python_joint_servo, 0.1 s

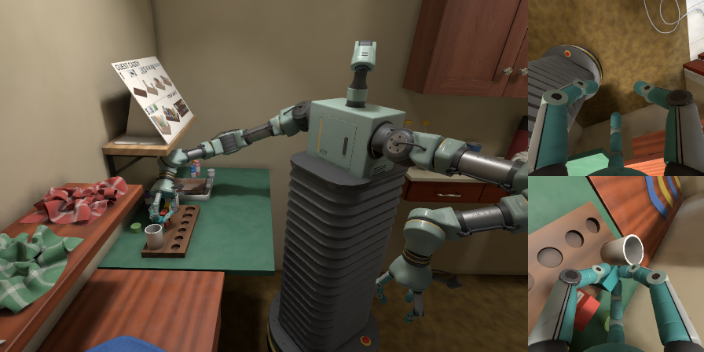R joints 51 46 -49 64 119 -66 22, 648 -305 898, 44 60 -67, 90 -26 36, 16, tips 0 -18 147, 10 6 144, -16 10 147. L joints 25 97 -53 138 95 -79 -50, 245 416 905, 0 0 -100, 50 87 0, 60, tips 0 38 146, 33 -19 146, -33 -19 146. Torso joints 410. Base. Camera 857 648 1511, -52 -74 -43, -82 57 4
right.servo_j([0.892, 0.802, -0.847, 1.116, 2.082, -1.160, 0.378])
right.gripper.move(0.016)
right.move_thumb(0.000, -0.018, 0.147)
right.move_index(0.010, 0.006, 0.144)
right.move_middle(-0.016, 0.010, 0.147)
left.servo_j([0.431, 1.685, -0.920, 2.409, 1.658, -1.383, -0.872])
left.gripper.move(0.060)
left.move_thumb(0.000, 0.038, 0.146)
left.move_index(0.033, -0.019, 0.146)
left.move_middle(-0.033, -0.019, 0.146)
torso.move(0.410)
base.move(0.000, 0.000, 0.000)

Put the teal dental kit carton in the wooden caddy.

right.servo_j([0.884, 0.799, -0.845, 1.113, 2.079, -1.154, 0.369])
right.gripper.move(0.001)
right.move_thumb(0.000, -0.013, 0.145)
right.move_middle(-0.011, 0.004, 0.144)
